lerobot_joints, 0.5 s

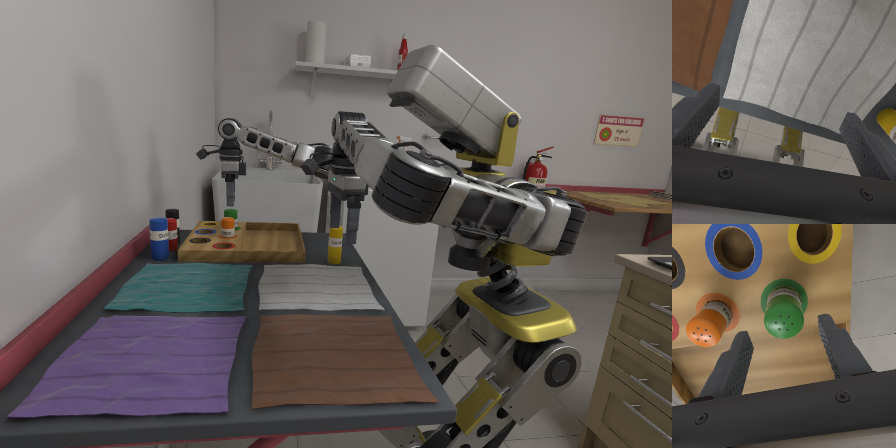R joints 94 39 -64 32 67 -108 -7, 561 -462 121, 0 0 -100, -6 -100 0, 60. L joints 102 12 -76 102 -75 103 -87, 342 -17 149, 0 0 -100, 0 -100 0, 110. Torso joints 270. Base. Camera 581 743 363, -27 -93 -25, -96 27 6
{"right_j1.pos": 94.4, "right_j2.pos": 38.9, "right_j3.pos": -64.5, "right_j4.pos": 31.8, "right_j5.pos": 66.8, "right_j6.pos": -107.6, "right_j7.pos": -6.6, "right_grip.pos": 55, "left_j1.pos": 101.6, "left_j2.pos": 11.6, "left_j3.pos": -76.3, "left_j4.pos": 101.9, "left_j5.pos": -75.3, "left_j6.pos": 103.0, "left_j7.pos": -86.6, "left_grip.pos": 100, "t1.pos": 270.0, "forward.pos": 0.0, "left.pos": 0.0, "turn_left.pos": 0.0}

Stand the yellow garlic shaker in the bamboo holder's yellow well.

{"right_j1.pos": 92.3, "right_j2.pos": 50.5, "right_j3.pos": -66.2, "right_j4.pos": 58.3, "right_j5.pos": 77.3, "right_j6.pos": -112.4, "right_j7.pos": -3.5, "right_grip.pos": 55, "left_j1.pos": 101.8, "left_j2.pos": 11.6, "left_j3.pos": -76.1, "left_j4.pos": 101.8, "left_j5.pos": -75.1, "left_j6.pos": 103.2, "left_j7.pos": -86.7, "left_grip.pos": 100, "t1.pos": 268.3, "forward.pos": 0.0, "left.pos": 0.0, "turn_left.pos": 0.0}
